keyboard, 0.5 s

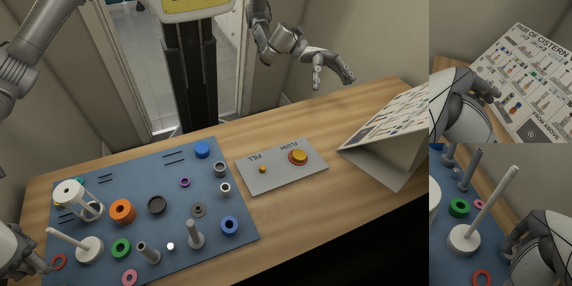R -399 526 104, 1 100 1, 78 0 -62, 37, tips 13 14 127, 16 87 128, 7 47 80, -11 43 71. L 374 467 602, 23 46 -86, -97 0 -26, 104, tips 9 10 133, 25 -112 135, 6 -113 135, -11 -113 131. Base. Camera 600, -3 79 61, 100 3 0

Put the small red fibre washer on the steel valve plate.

R> a1 f19
